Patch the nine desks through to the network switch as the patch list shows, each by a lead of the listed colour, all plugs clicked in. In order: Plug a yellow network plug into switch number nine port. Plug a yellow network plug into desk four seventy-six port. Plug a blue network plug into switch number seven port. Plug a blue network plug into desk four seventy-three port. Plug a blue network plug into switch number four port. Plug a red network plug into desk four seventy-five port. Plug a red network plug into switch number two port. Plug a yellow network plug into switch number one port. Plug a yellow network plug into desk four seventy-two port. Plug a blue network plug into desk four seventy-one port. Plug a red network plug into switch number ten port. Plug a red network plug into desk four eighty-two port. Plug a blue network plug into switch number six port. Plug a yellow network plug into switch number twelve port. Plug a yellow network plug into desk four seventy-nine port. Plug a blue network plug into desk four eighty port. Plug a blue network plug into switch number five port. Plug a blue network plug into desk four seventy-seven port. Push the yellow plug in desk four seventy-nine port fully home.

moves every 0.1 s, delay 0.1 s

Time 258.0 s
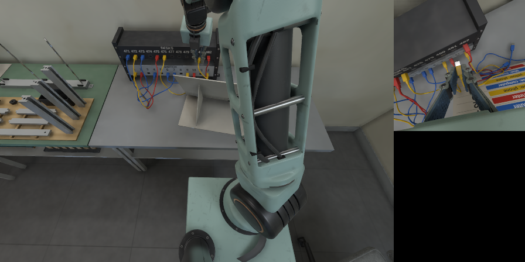C560 R501613404506593536599500483013e510508300

R468513508502490500500
R478511508502493500500
R489508509
R495506508501498501500
R499504505
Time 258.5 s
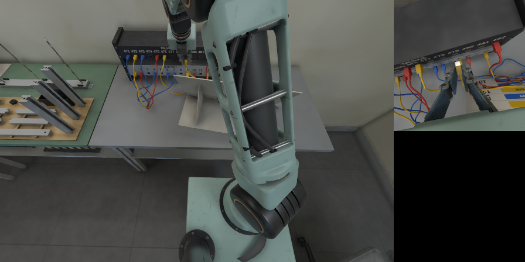C560 R488619408501592540600500497013e506512305

hold
hold
hold
hold
hold
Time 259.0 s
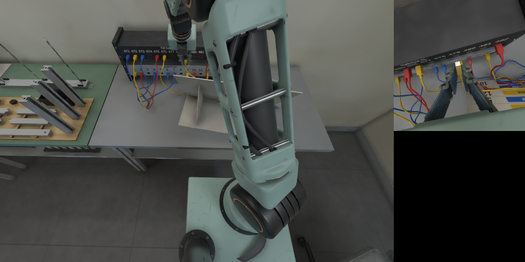C560 R488619409500592540600501498013e506513306

hold
R500499501500500499500
R500498503501500498500
R500498505
R500498506502501499500
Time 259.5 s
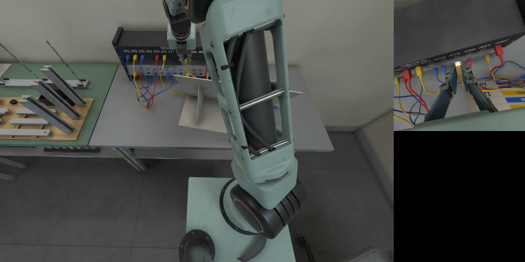C560 R488619410502591541600499498013e505513306

R500499506
R500500505501500499500
R501500505
R500500505
R500500506
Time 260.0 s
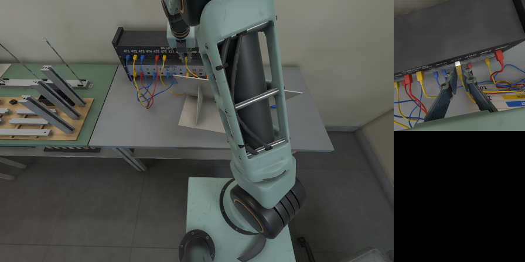C560 R488619413504591542600498497013e504514307

R500500506
R500500507501500500500
R500499509502500500500
R500499509503500501500
R500499512503500501500
